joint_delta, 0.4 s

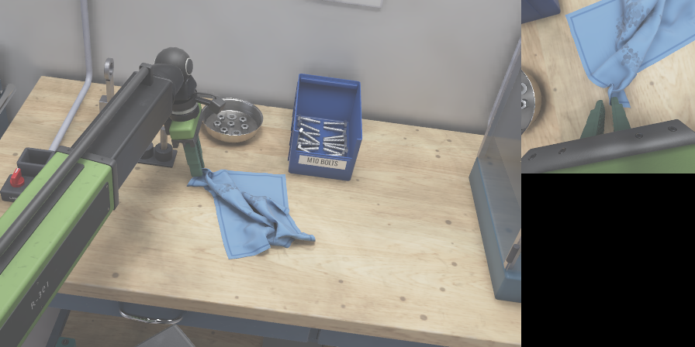R joints 55 231 -13 -88 80, 435 -658 28, -16 -15 -98, -71 71 0, 15. Torso joints 677. Camera -464 24 987, 54 -53 -65, -63 -77 10

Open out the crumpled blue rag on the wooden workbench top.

R463521371445552500
